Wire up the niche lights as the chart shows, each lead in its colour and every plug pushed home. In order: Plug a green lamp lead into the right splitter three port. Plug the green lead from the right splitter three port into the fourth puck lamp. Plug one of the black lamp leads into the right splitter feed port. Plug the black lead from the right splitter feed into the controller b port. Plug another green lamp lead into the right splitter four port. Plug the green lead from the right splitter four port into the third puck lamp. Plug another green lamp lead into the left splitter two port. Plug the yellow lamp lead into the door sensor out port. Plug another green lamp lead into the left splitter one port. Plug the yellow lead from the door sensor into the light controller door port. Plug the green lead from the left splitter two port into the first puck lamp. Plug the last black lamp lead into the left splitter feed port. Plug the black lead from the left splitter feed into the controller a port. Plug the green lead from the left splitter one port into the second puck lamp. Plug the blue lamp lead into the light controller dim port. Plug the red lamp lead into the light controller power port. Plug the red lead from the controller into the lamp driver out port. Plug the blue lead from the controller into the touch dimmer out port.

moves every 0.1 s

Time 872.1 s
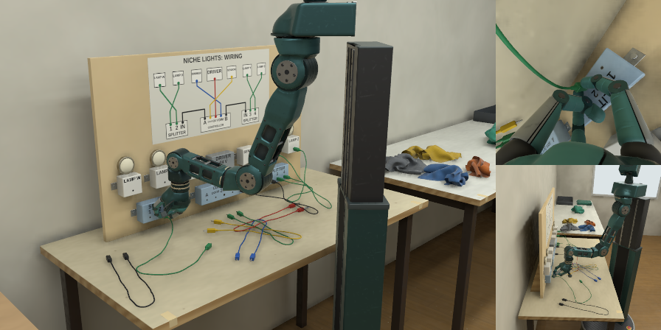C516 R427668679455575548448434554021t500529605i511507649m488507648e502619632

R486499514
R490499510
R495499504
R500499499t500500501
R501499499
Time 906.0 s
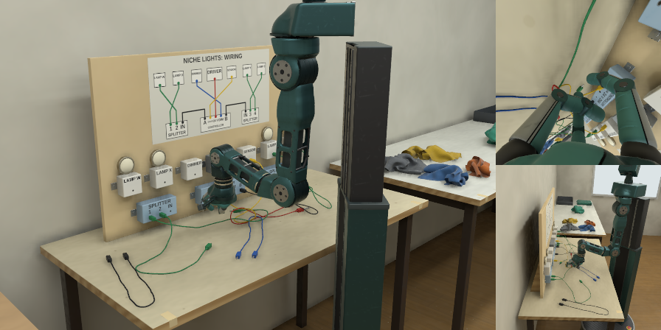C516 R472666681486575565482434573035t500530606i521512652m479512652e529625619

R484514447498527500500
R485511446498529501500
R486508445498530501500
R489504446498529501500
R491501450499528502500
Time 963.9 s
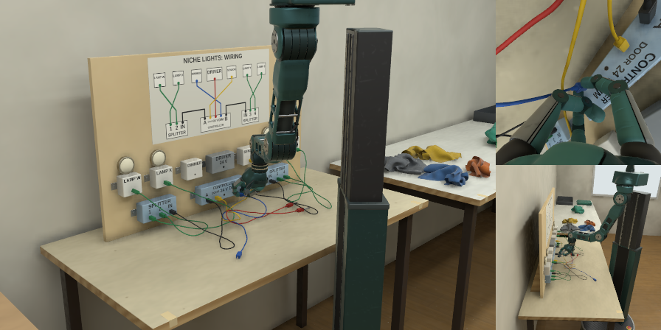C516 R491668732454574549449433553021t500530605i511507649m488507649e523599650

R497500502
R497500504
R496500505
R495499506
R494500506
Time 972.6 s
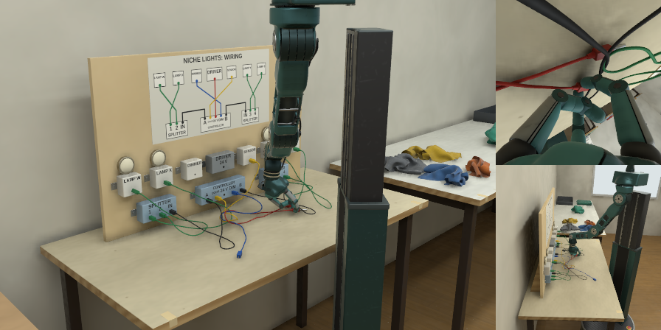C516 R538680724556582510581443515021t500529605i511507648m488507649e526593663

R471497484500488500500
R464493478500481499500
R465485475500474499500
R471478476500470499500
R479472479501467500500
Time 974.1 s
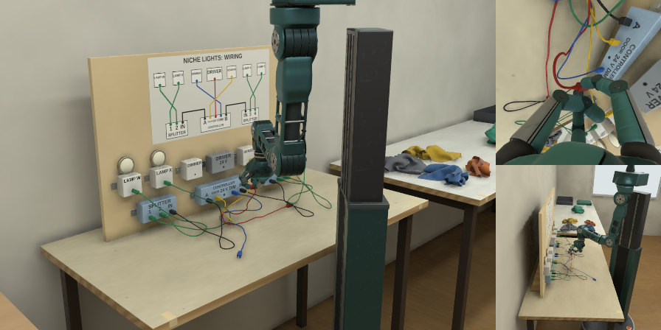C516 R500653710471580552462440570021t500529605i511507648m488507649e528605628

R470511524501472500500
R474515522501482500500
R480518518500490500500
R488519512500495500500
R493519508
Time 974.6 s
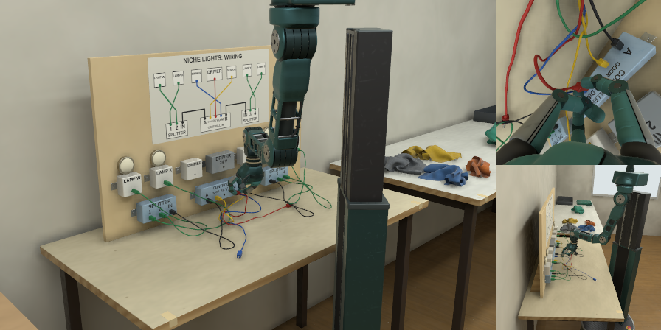C516 R489661719459580544446440558021t500529605i511507648m488507649e523602641

R494518506
R494515506500500500500
R495509505
R497503503
R498500503
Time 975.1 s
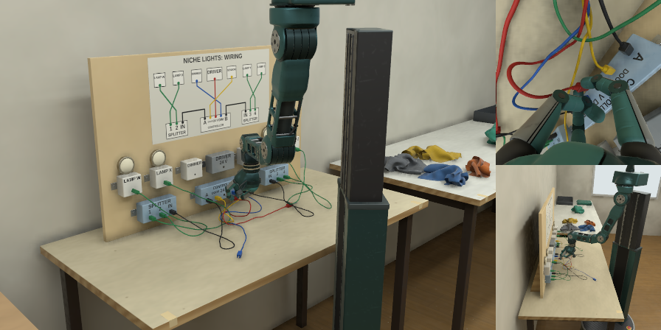C516 R486668722459580544445440558021t500529605i511507648m488507649e521601645

R497499504
R496499504
R495500505
R494500506
R494500506
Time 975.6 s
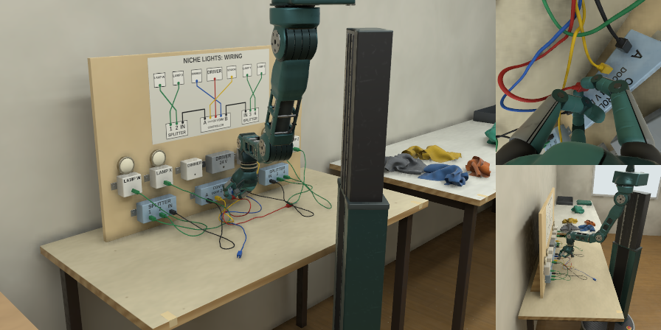C516 R484668725459580544445440558021t500529605i511507648m488507649e520600648

R496500504
hold
hold
hold
R495500505
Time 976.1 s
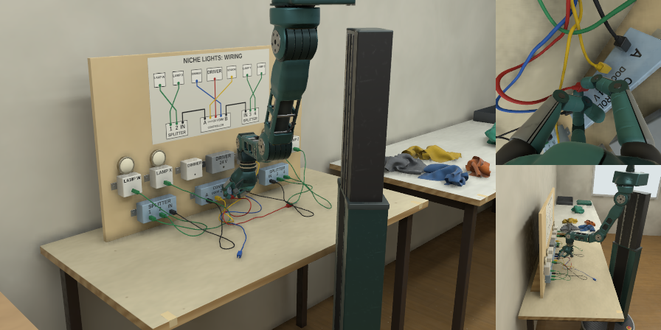C516 R483668726459580544445440558021t500529605i511507648m488507649e519599649

R491500509
R488499513
R487500513
R485498516
R485499516
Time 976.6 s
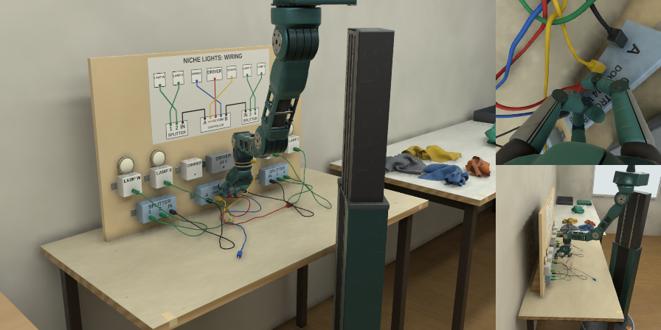C516 R479668729459580543445440559021t500529605i512507648m488507648e516596656

R488498513
R489498512t500500502
R494498507
R499498502t500499500
R500498501t500500498
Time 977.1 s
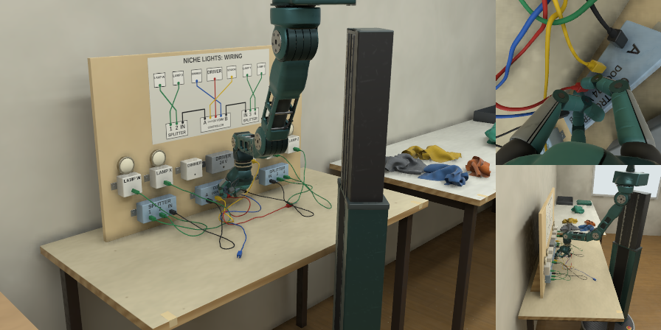C516 R479668729459580544445440558021t500529606i511507647m488507648e516596655

hold
hold
Rt500500501i499499497m502499497
Ri509505498m491505498
Rt500500502
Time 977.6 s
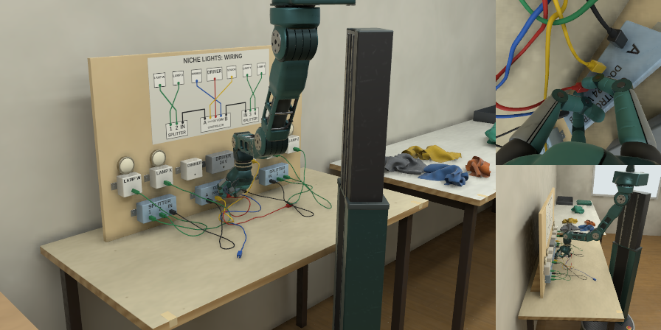C516 R479668730458580544445440558026t500529605i515509646m485509646e516596654

Ri509505498m491505498
Ri509505502m491505502
Ri503502505m497502504
Rt500500499i497498504m502499504
Rt500500498i496497503m504497503
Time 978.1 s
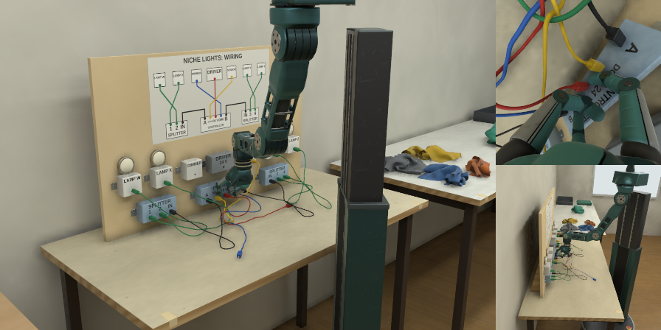C516 R479668730458580544445440558037t500529606i522512650m477513650e516596655

Ri498499503m503498503
Ri500500503
Rt500500501
hold
R500499499t500500502
R503494497
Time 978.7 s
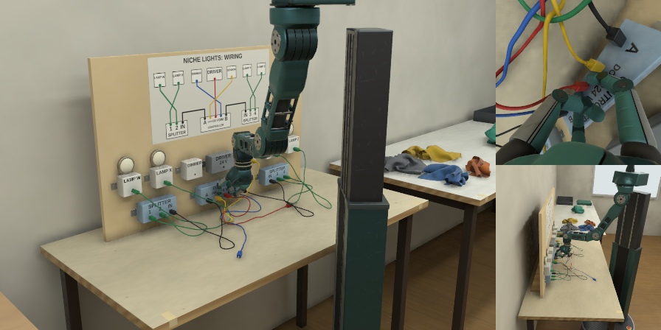C516 R479667730459580544445440558035t500529606i521512653m479512652e516596654

R506487493
R513475487500503500500
R521465481500508501500
R529464480501518501500
R534470482501527500500
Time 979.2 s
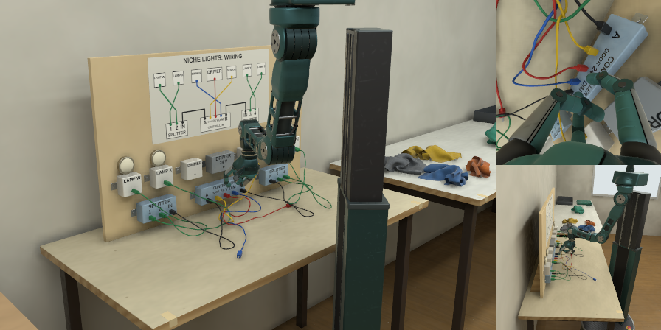C516 R488654723464579549454439565035t500529607i521512653m479512652e522602643

R536482488501534500500
R536492495501538501500
R535500501501539501500
R535505507501539500500
R535509512501539499500
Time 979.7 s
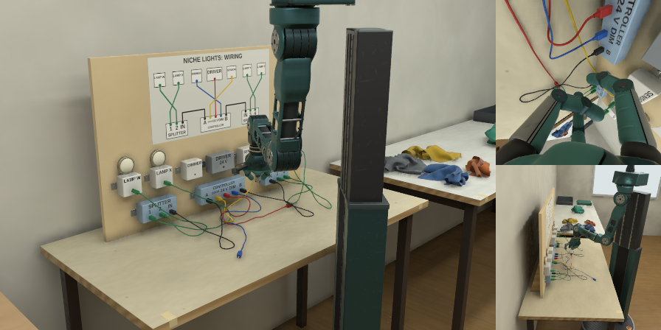C516 R508650721503578562505438578035t500529607i521512653m479512652e525604636

R535513516501538499500
R535519520501536500500
R534525523501533500500
R530533521501526499500
R525538518501518499500
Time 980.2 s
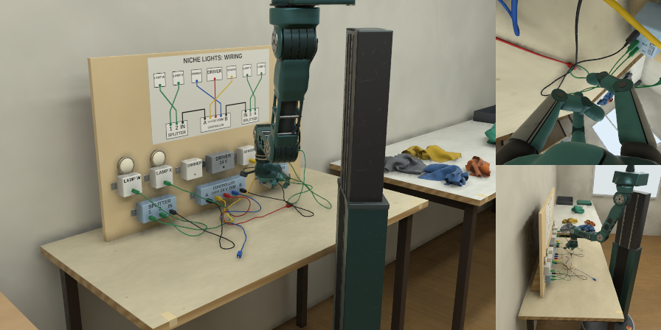C516 R526659730539577551547436561035t500529607i521512653m479512652e525600649

R514532510501510500500
R506522504
R501511500
R499503500500500500500
hold
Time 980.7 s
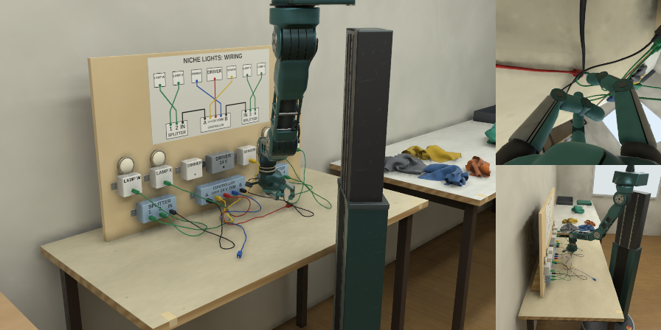C516 R532672734546576546554435554035t500529607i521512653m479512652e525597655

hold
R498502496
R496506492500501500500
R495513491500502500500
R496519493
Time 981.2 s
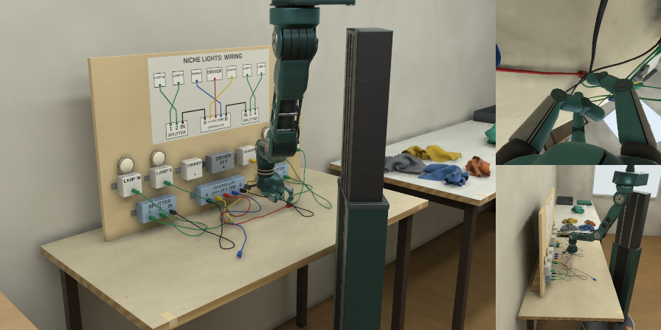C516 R531674732546576545555435553035t500529607i521512653m479512652e524598654

R497518496
R499514500
R503508504
R507502507
R508499509
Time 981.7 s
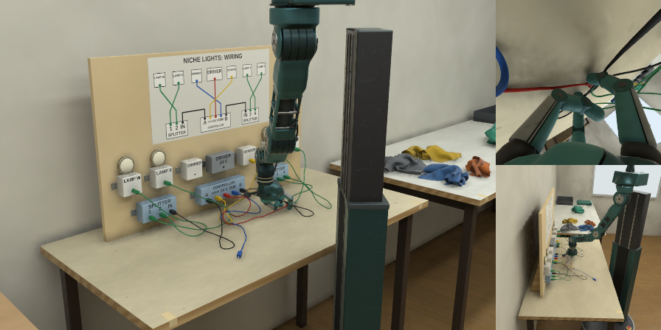C516 R531681732547576545555435553035t500529607i521512653m479512652e524596658

R508500510
R508500510
R507500509
R505500506
hold
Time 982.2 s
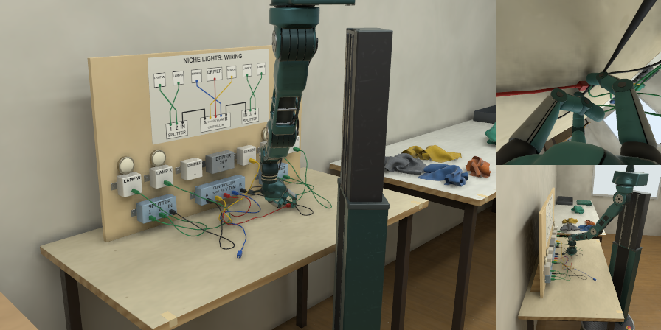C516 R535681737546576545555435553034t500529607i521512653m480512652e525593664

hold
R500499500
hold
hold
Ri497498500m503498500
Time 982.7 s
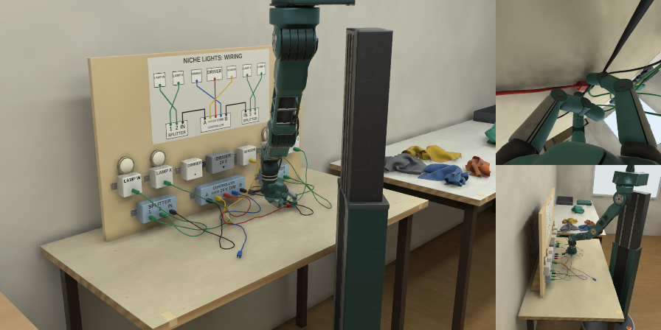C516 R535681737546576545555435553034t500529607i521512653m480512652e525593663

Ri484491495m515491495
Ri481489489m519489489
Ri481489489m519489489
Ri482489487m518489487
Ri482489487m518490487
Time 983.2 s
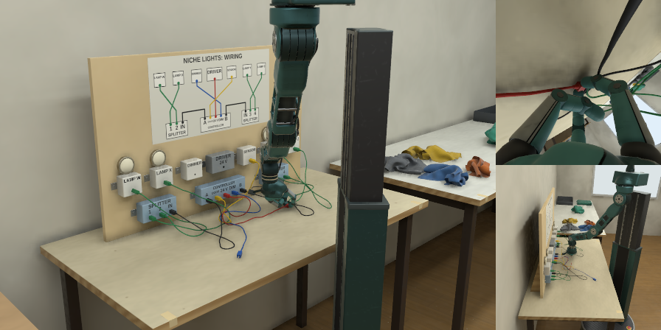C516 R535681737546576545555435553021t500529607i512507649m488507649e525593664

hold
R500500500t500500499
hold
Rt500500499
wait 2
R495499495498500502500
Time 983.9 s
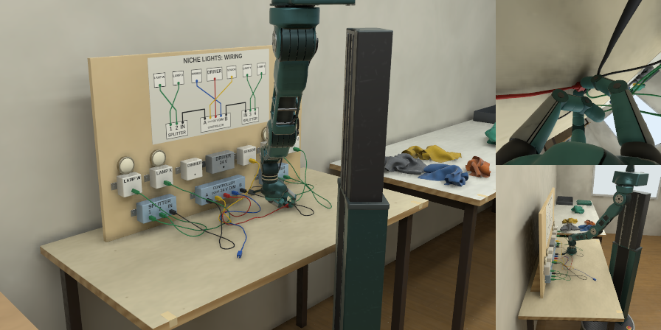C516 R535681737546576545555435553021t500529605i512507649m488507649e525593664

R488497488496499504500
R478495476493495507500
R472491467492490508500
R473483463494484504500
R478476465498478500500
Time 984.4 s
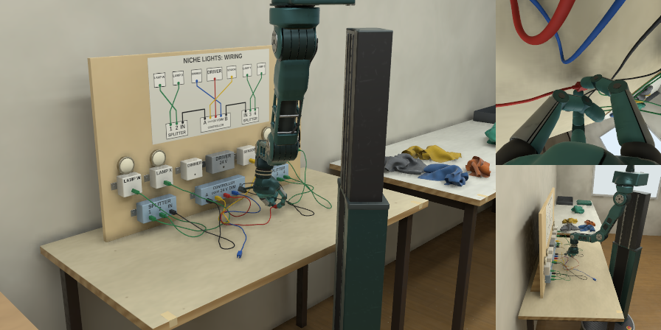C516 R522675722531585543549447570021t500529606i512507649m488507649e525600649

R485468472502473496500
R491465480504472494500
R496477490503482495500
R499492497
hold
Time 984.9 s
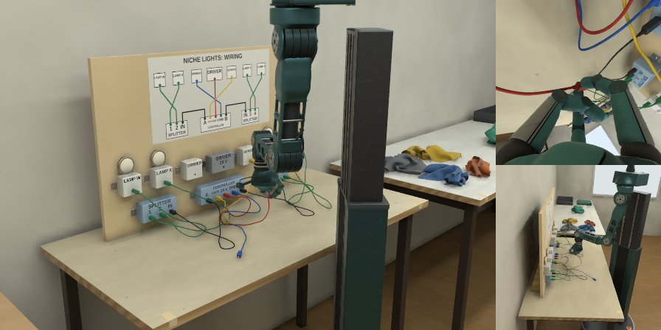C516 R518664715520582554522442579021t500529605i512507649m488507649e526604634

hold
hold
hold
R499494498501495499500
R497487496502490498500
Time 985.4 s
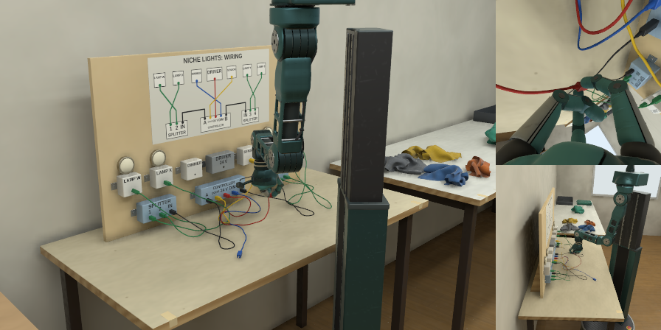C516 R518662715519581556518441579021t500529606i512507649m488507649e527604633

R493478493504481497500
R490471491505474496500
R486467490505469496500
R482467492505467496500
R478471496505466496500
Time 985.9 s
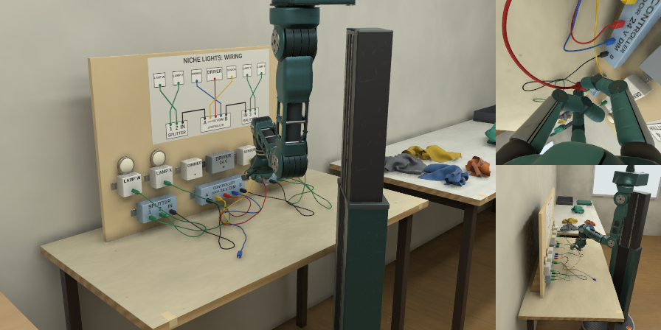C516 R510646711491575566473435571021t500529605i512507649m488507649e529605624

R473477501504466496500
R468484508503468497500
R465491514502473498500
R468497517501482499500
R473500518501490499500
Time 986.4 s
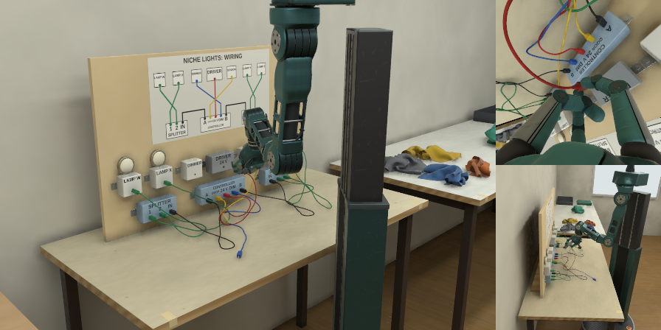C516 R492640716464573558442434548021t500529606i512507649m488507649e526605631

R479501517
R484501514500499500500
R491501509
R496500505
R498500503
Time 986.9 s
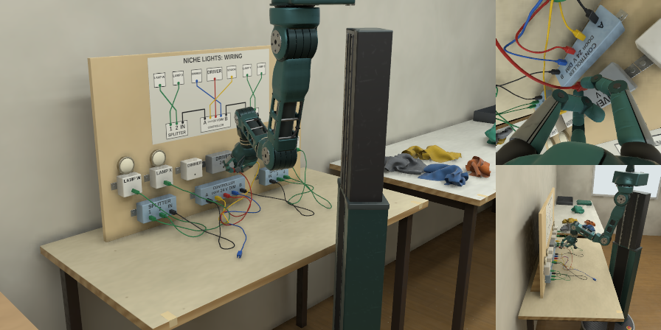C516 R486640722464573558441434546021t500529605i512507649m488507649e522603638

R497500504
R495500505
R495499505
R494500506
R494500506
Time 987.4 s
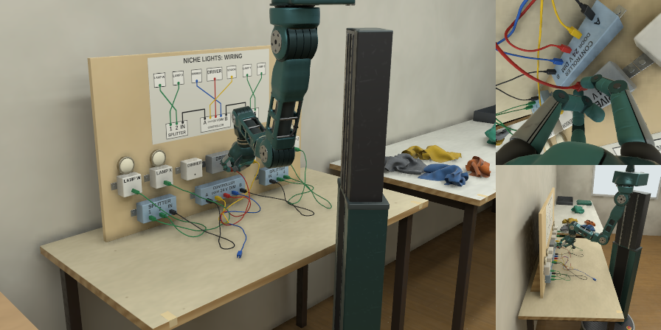C516 R483640725463573558441434546021t500529606i512507649m488507649e520602641

hold
hold
R500500500
hold
R499500501
R496500504
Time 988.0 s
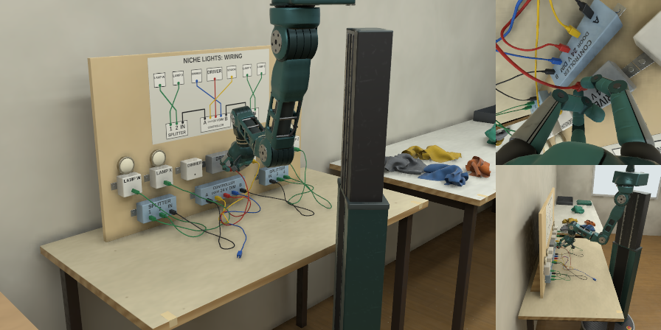C516 R483640725463573558441434546021t500529605i512507649m488507649e520602642

R493500507
R491499510
R488499512
R488500512
R486499514501499501500
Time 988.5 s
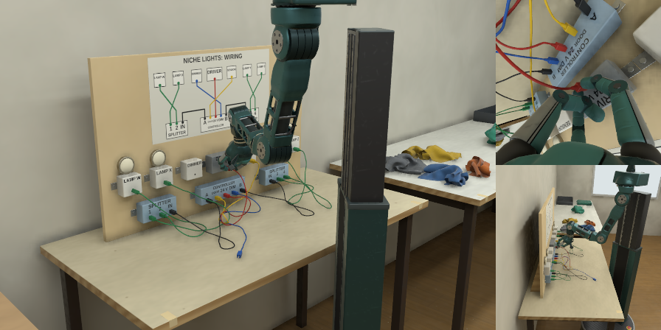C516 R481640727464574557441435547021t500529606i511506648m488507648e518600645

R484499517t500500499
R484500517
R487499513t500500501
R488499511
R493499506
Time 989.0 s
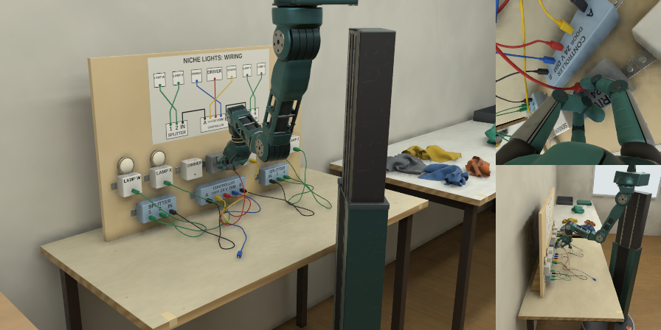C516 R479641729464574557441435547021t500529606i511506648m488507648e516599648

R498499501
R499499501
R498499501
hold
hold
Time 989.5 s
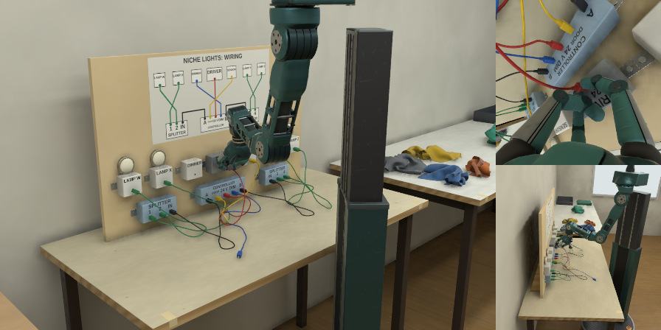C516 R479640729463573558441434546021t500529606i511506648m487507648e517600646

Rt500500498i509505498m491505498
Rt500500499
Ri509505498m491505498
Rt500500501i512507500m489506500
Ri505503504m496502504
